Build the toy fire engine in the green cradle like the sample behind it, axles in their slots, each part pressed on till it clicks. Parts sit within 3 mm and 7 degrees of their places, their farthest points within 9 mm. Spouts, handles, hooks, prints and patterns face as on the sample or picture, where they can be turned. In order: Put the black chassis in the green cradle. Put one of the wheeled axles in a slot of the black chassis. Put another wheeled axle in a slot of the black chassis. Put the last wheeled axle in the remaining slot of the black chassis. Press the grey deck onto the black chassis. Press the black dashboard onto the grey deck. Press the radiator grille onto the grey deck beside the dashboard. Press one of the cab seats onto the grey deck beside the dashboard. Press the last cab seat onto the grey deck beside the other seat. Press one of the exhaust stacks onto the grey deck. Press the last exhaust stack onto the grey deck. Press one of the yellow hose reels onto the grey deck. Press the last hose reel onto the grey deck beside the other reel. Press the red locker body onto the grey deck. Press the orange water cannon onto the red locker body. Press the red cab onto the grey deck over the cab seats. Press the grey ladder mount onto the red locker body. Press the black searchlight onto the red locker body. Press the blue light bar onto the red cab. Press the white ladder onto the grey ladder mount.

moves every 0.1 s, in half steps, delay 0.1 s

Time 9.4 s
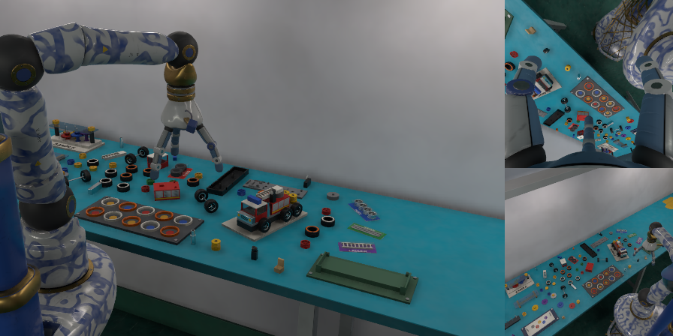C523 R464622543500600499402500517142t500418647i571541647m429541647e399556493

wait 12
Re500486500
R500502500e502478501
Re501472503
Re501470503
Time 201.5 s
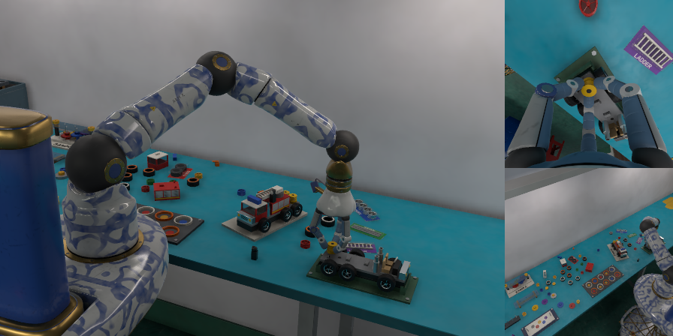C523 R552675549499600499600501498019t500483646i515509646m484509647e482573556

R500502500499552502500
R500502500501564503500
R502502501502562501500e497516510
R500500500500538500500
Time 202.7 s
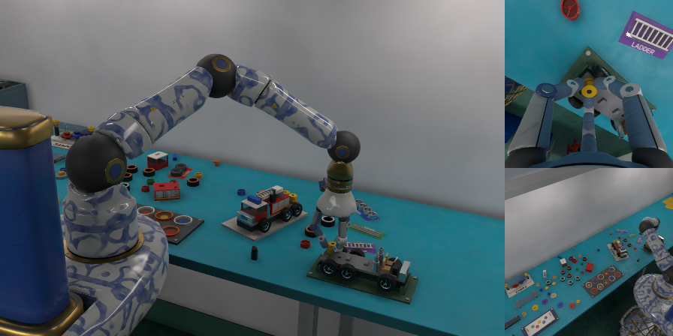C523 R552676549498600499597502474019t500484646i515509646m483509646e482575556

R500506500t500507497i491496496m510494496
R500514500t500511495i486493493m515491492
R498520499t500512494i485492492m517491491
R498522499t500513494i484491492m519490490
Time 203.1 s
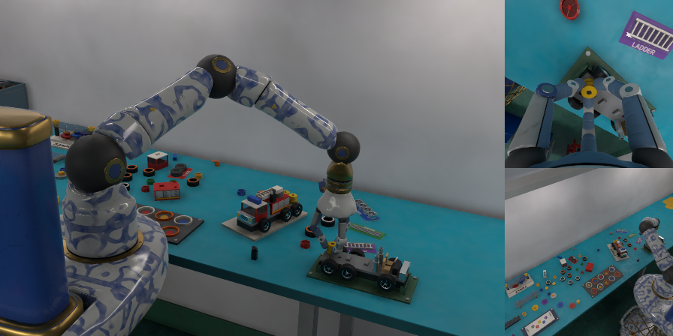C523 R552676549498600499597502474017t500485646i514508645m484508646e482575556

R500522500t500514493i482490490m520489489
Rt500515493i481489489m521489489
hold
hold
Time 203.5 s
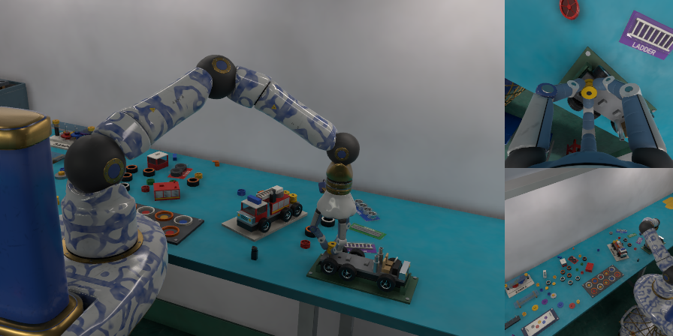C523 R552677549498600499597501474016t500485645i514507645m485508645e482576556

hold
R500528500t500519489i476487484m526486483
R500534500t500520489i474486483m527485482
Rt500521488
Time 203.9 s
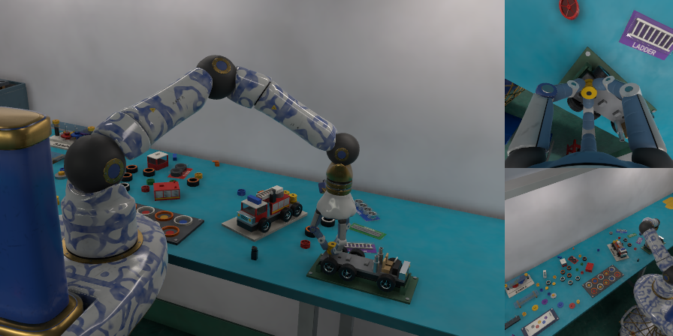C523 R552677549499600499597501475015t500485645i514507644m485508645e482576556

hold
hold
R498522499t500511495i486493493m515492493
R498512499t500500501i499500500m501500500
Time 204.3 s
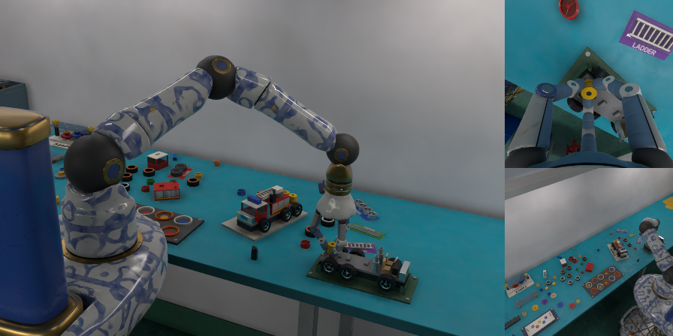C523 R552677549499600499597501474015t500485645i514507644m485507645e482576556

R498506499t500499500i501500500m499500500
R500500500t500498500i501500500m499500500
Rt500498499i502501500m499500499
Rt500498499i502501500m498501499
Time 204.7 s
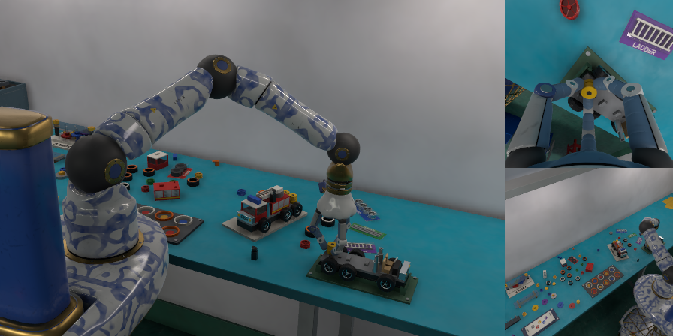C523 R552677549498600499597502474020t500483646i515508644m483509645e482575556

R498500499t500492500i508505501m494504500
Rt500492501i510507502m493505501
R500500500i511508503m496504501
Rt500497501i511508504m498502501
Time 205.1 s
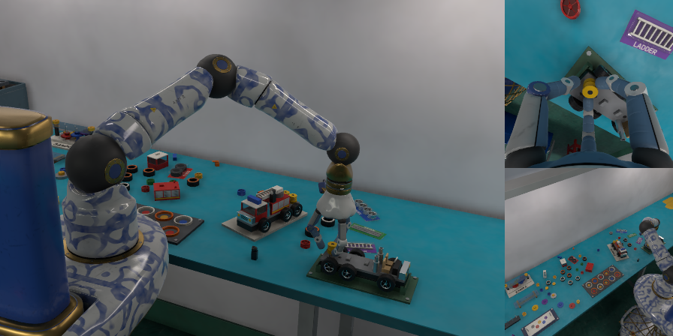C523 R551677548498600499597502474031t500475646i519510644m477512645e482575556

Ri511507504
Ri511507504
Rt500499500m500500501
Ri511507504
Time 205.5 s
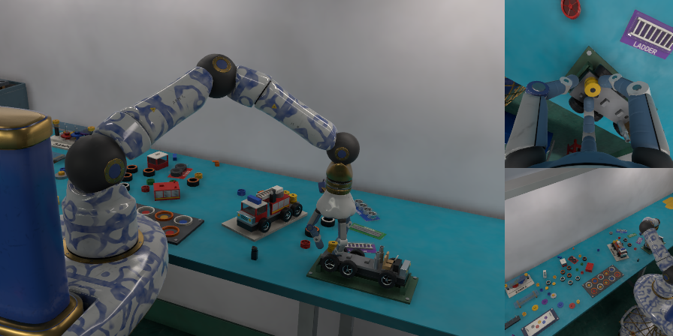C523 R551676548498600499597502474036t500474646i522512645m477513646e482575556

Rm499500501
hold
Ri511508504
R503492502i512508504m498501501
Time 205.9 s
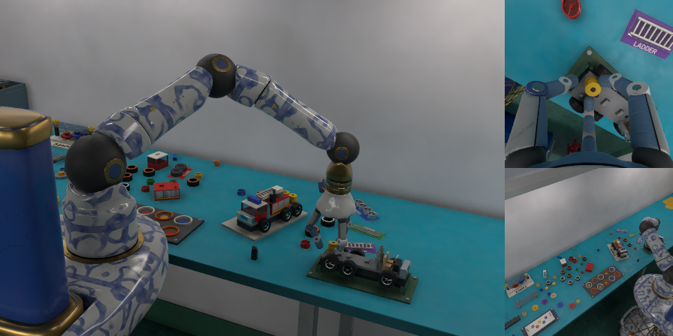C523 R551676548498600499597502474036t500473646i522513646m478513646e482575556

R501474503
R493450505e479474504
R477430508t500502500i495497499m502498500
R444430521t500503500i489493497m503498499
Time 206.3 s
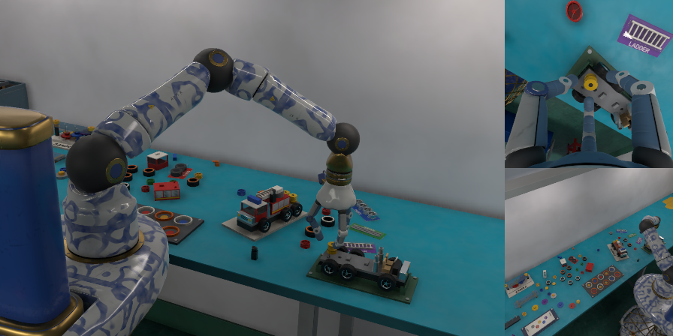C523 R551669549498600499597502474046t500473646i533520650m476514647e480572556

R413442536500498500500i489493497
R389466545499494502500t500502499i493495497m504498498e401444524
R378488548499490502500t500508497i488493495m512493495e398454522
R376500549499486502500t500501500i497498499m502499500e400460514
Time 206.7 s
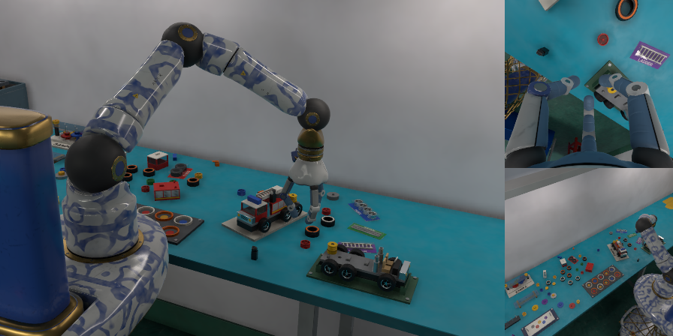C523 R532659557499600500597501477032t500476646i522513646m480512646e464559560

R374502548499482502500t500506498i491495497m507496497e400462506
R373500550499480502500t500496502i504502502m494504503e400464498
R373500550499480502500m495503502e404468491
R375500551499480502500e407470486
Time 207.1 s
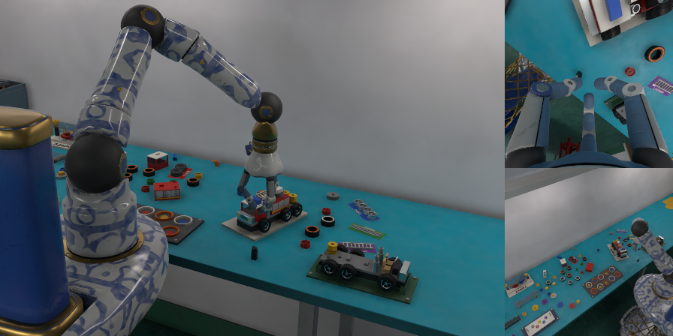C523 R506659567499600499599501490023t500479645i517509645m484509645e443551561

R376500549500478500500e412474480
R376500549500478500500e414478477
R377502547499478502500e418484474
R377500547499480502500e423490474
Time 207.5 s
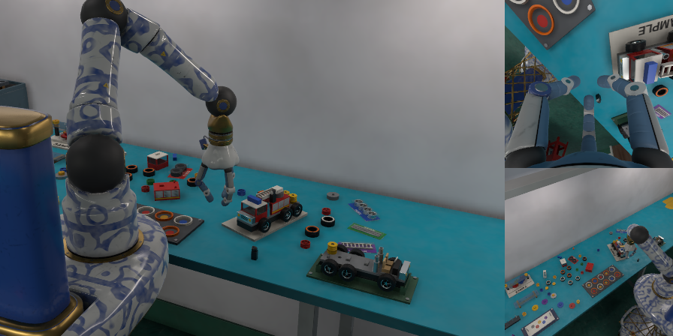C523 R480659577500600499600500505031t500476647i521512646m480512646e423545557

R377500547499480502500e426492472
R374500548502480501500e429496471
R376500549502478501500e433500471
R376500549500478500500e437506473
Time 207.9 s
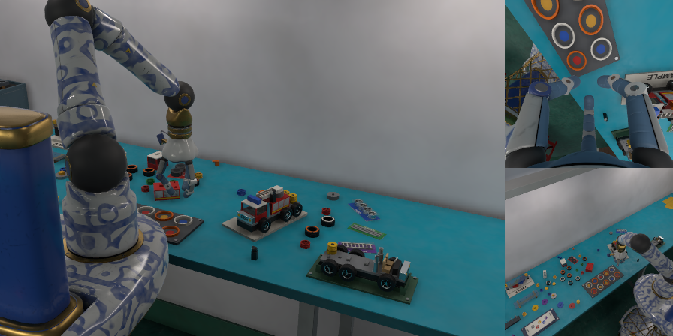C523 R454659588500600499598500520031t500476647i521512646m480512646e406543551

R377500547499480502500e442510476
R377498547501480503500e444514477
R378498548502478501500
R377500550502478501500
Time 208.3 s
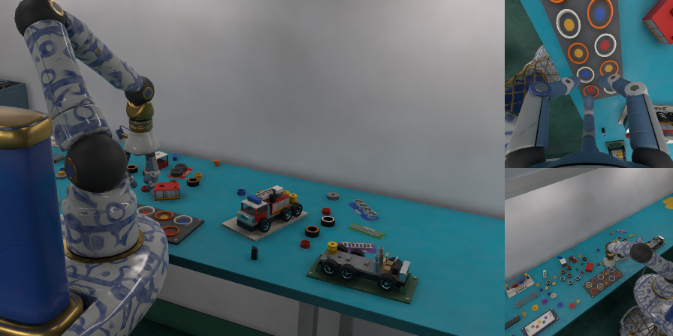C523 R428659598501600499594500535031t500476647i521512646m480512646e393545546

R377500550502478501500
R377498547500480500500e454530492
R377498547502480501500e456536496
R376500549502478501500e461540501
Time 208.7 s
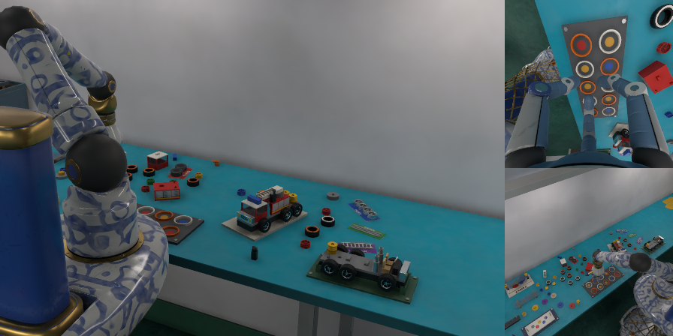C523 R401659608502600499587499549031t500476647i521512646m480512646e383550543

R380502549502480501500e466544508
R381512548502482501500e468552516
R384528547501484503500e471562523
R400546542501490503500
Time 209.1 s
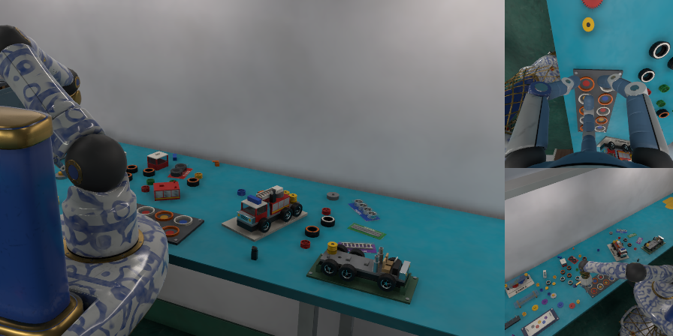C523 R376661618502600500579499561031t500476647i521512646m480512646e374560545

R419560534502494501500
R445566524
R468562516
R488548509
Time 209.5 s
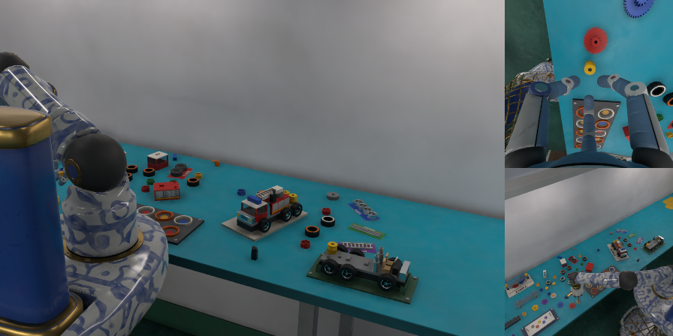C523 R360673624502600500577498564031t500476647i521512646m480512646e370575551

R498532503501500503500
R501516503
R502506501
hold
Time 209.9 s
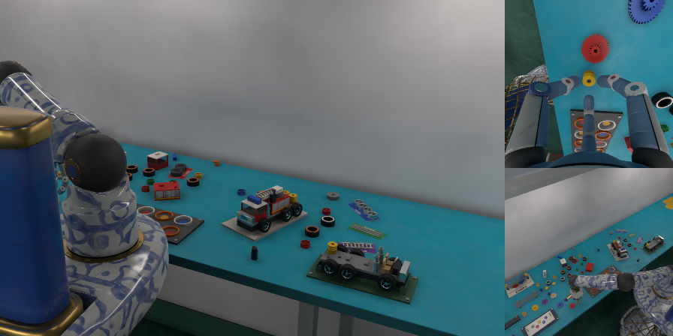C523 R359679625501600500577499564031t500476647i521512646m480512646e370581553

hold
R500510500
R500520500
R503524499
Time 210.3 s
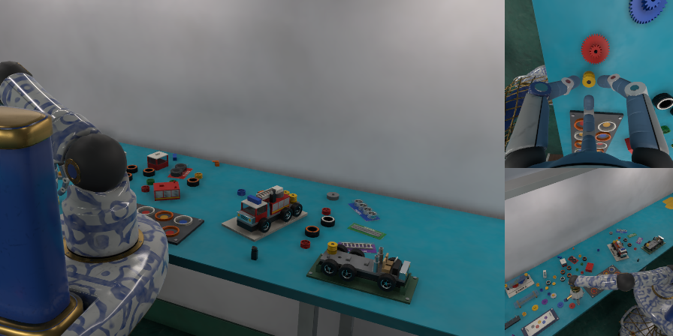C523 R359681625501600500577499564031t500476647i521512646m480512646e370581553

R503524499
R501520498
R500514500
hold
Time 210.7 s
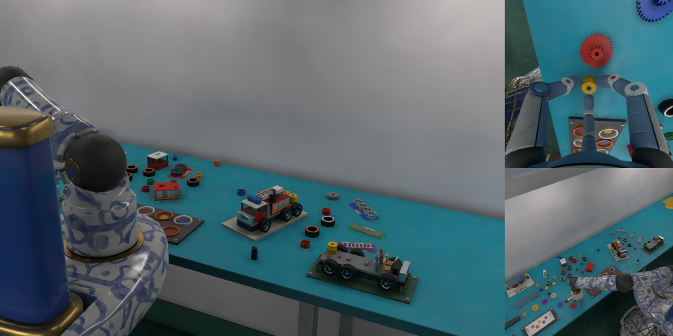C523 R359685625501600500577499564031t500476647i521512646m480512646e370584554

hold
Rt500503500i498499500m502499500
Rt500505500i496498500m504498500
R500500500t500505500
Rt500505500i496498500m504498500
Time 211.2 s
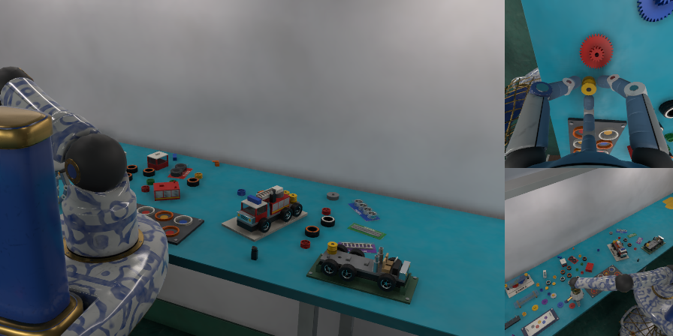C523 R359686625501600500577499564028t500479647i519511646m481511646e370584554

Rt500505500i496498500m504498500
Rt500505500m504497500
Rt500502499i497498499m503498499
Rt500506496i491495495m509494495
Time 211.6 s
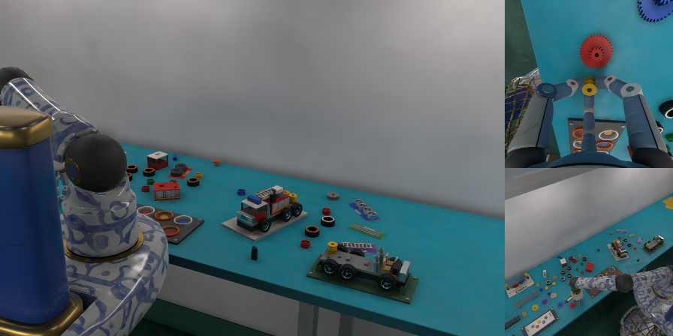C523 R359686625501600500577499564020t500483647i516510647m484510647e370584554

Rt500511494i485491491m515491491
Rt500512494i484491491m516491491
hold
hold
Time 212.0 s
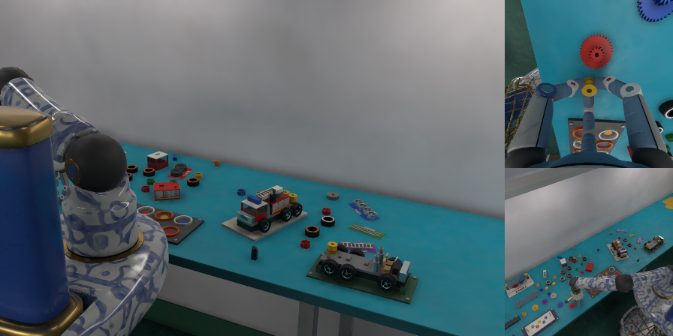C523 R359686625501600500577499564017t500484646i515508645m485508646e370584554

R500484500i486492493
R501468498
R506444497e499468486
R517426494e500454479
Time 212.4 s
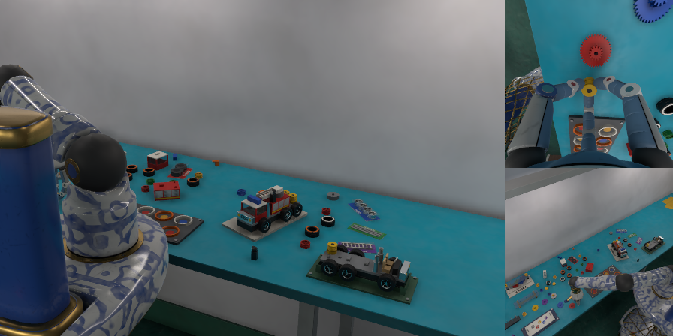C523 R359683625501600500577499564017t500484646i515508646m485508646e370582554

R543414485
R574416475500504500500
R600438465500508500500
R615462459498514499500
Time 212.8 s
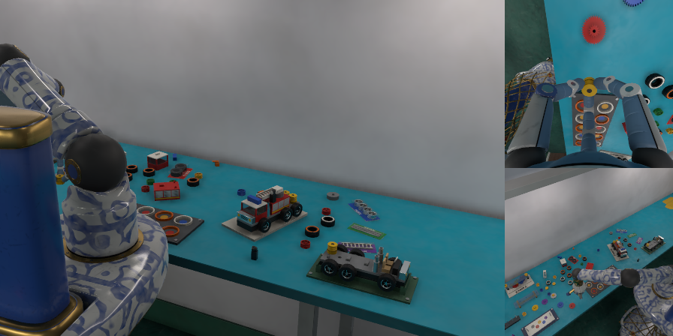C523 R368666622500600501577499564017t500484646i515508646m485508646e372568548

R623484457498524499500e527450485
R626496456499534497500
R627502455499538497500
R625502454499540497500
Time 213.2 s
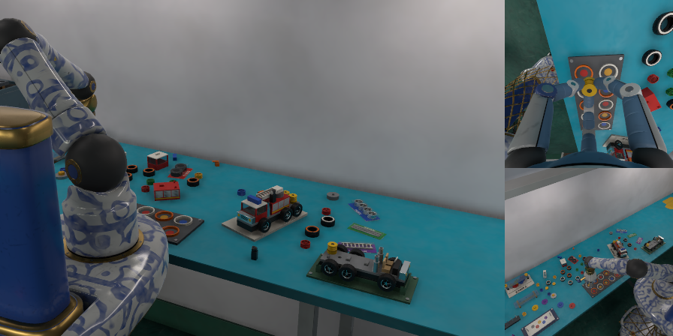C523 R392661613500600501586499550017t500484646i515508646m485508646e378556545

R626502452498542499500e534476505
R626500452498544499500e535482511
R626500452499544497500e538484515
R624500451499542497500e542486519
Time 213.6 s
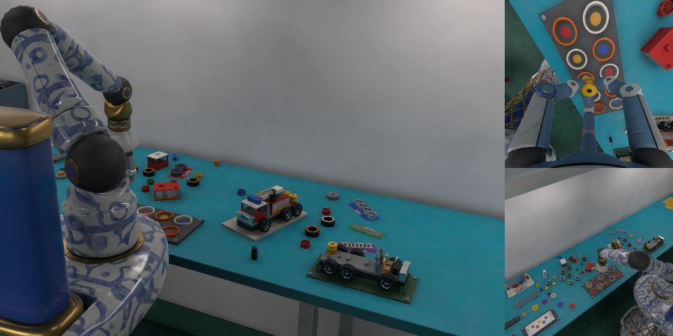C523 R419661603501600501597499523017t500484646i515508646m485508646e386550546

R623502450499542497500e544490523
R623502450501542498500i486492492m515493492e549494528
R624500448501542498500e552498530
R624500448498542499500e557502533
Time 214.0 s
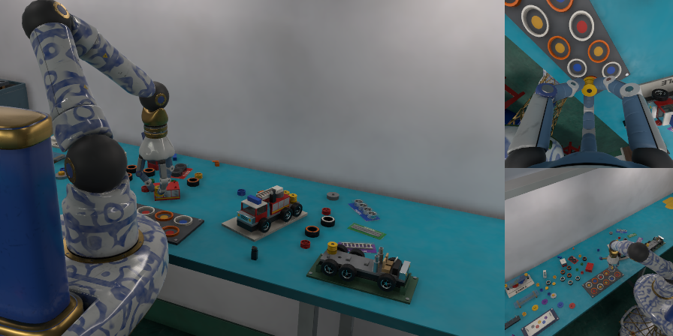C523 R444661593502600501600498492017t500484646i515508646m485508646e396547551

R620500446498542499500e561506535
R623500445499542497500e565510535
R623498445499542497500e570514535
R621500445499542497500e575518533
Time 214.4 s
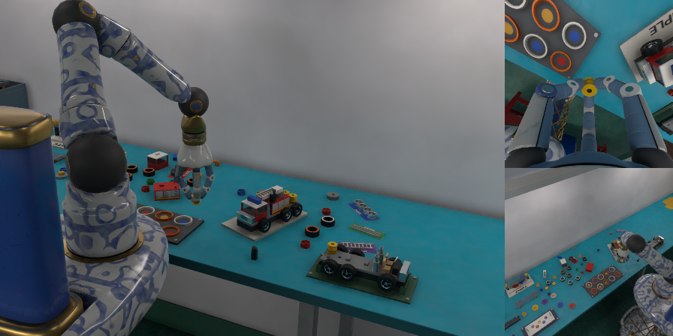C523 R470661581502600500592498462017t500484646i515508646m486509646e410548558

R621500445501542498500e581520532
R620500442501542498500e585526528
R619498444499542497500
R619498441499542497500
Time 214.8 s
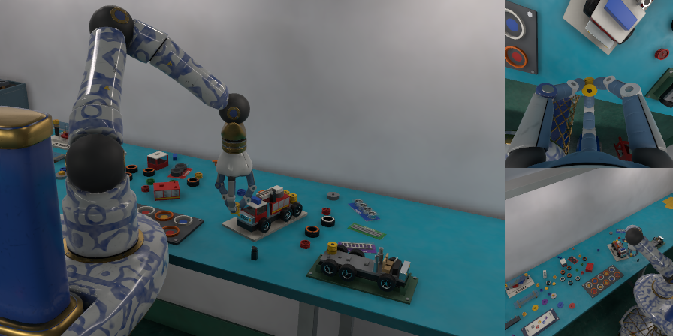C523 R495661570502600500577498436017t500484646i515508646m486509646e427552564

R619500441499542497500
R620500439499540497500e600538506
R620500439499536497500e599542499
R614500441501530498500e599538487
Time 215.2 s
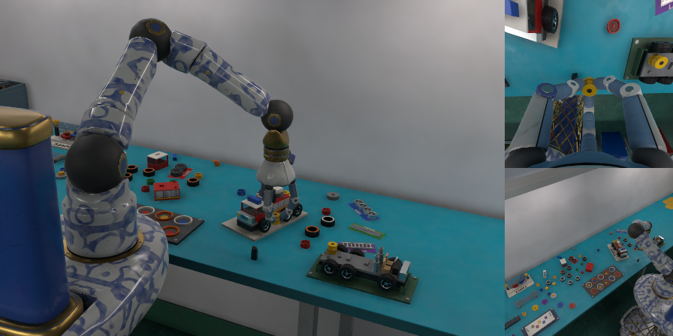C523 R520661557503600498554497416017t500484646i515508646m486509646e448559566

R608506444501520498500i485493492m515493491e596538481
R595514450499510497500e586538478
R570528462499504497500e566536480
R543538476501502498500e546534487
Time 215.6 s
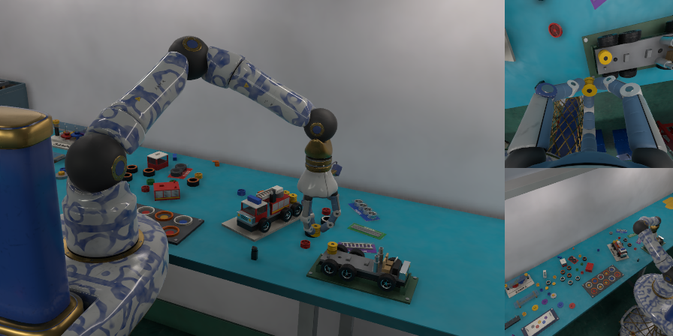C523 R543663545503600497539497408017t500484646i515508646m486509646e469568563

R522536490
R508528498
R500516500
hold
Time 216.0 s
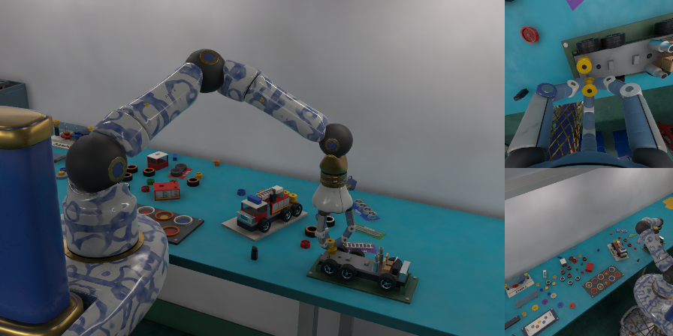C523 R549670542503600498538497408017t500485646i515508646m486509645e476574561

hold
hold
hold
R501504503501500503500t500509496i487494493m513494493
R501508503502500504500t500506497i490496495m510496495
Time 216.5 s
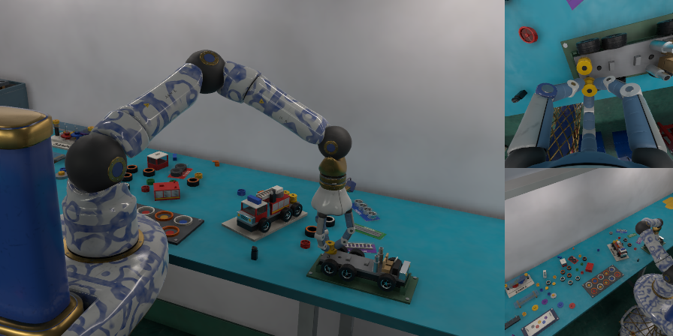C523 R549671542503600498539497408017t500485646i515508646m486509645e476574561

R501510503502500504500t500504498i492497497m508497497
R500510500t500503499i494498498m506498498
R500512500502500501500t500502499i495498498m505498498
R500512500t500501499i496499498m504499498
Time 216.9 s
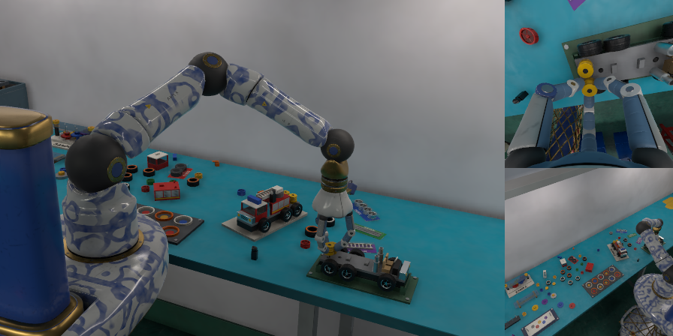C523 R549673542501600499539499408018t500484646i515509646m485509646e477575560

R500510500
R500510500t500501500i497499499m503499499
hold
hold
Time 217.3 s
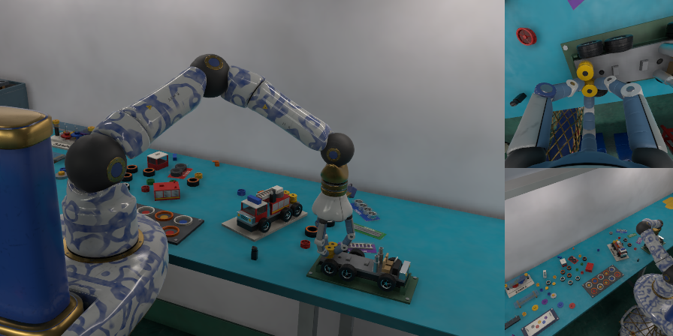C523 R549675542501600500539499408019t500483646i515509646m485509646e478576560

Rm502499499
Ri498499499
R500502500500498500500
R500504500500478500500t500501499
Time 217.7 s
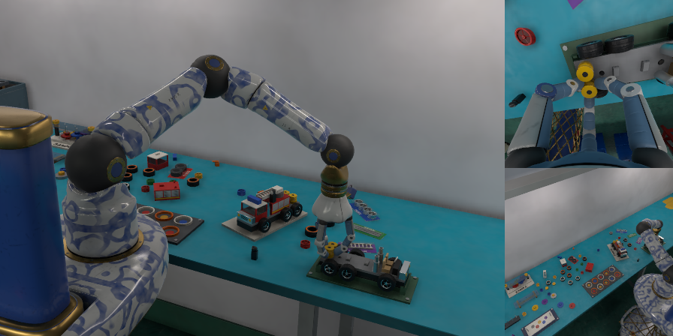C523 R549675542501600500539499408019t500483646i515509646m485510646e478576560

R500504500500456500500
R500504500500444500500
R500502500501446498500t500501500e503494495
R500502500501464498500m501499500
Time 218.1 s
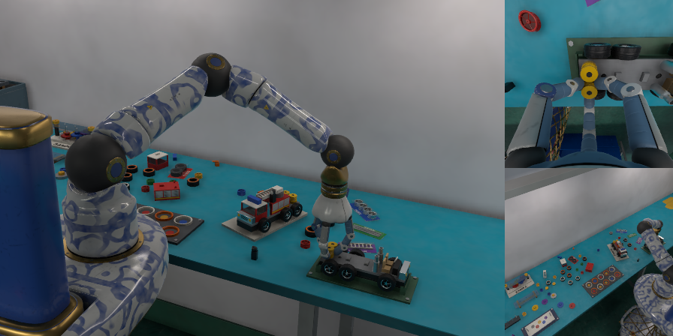C523 R549676542501600500561499421019t500483646i515509646m485510646e479575559

R500502500500486500500
hold
hold
hold
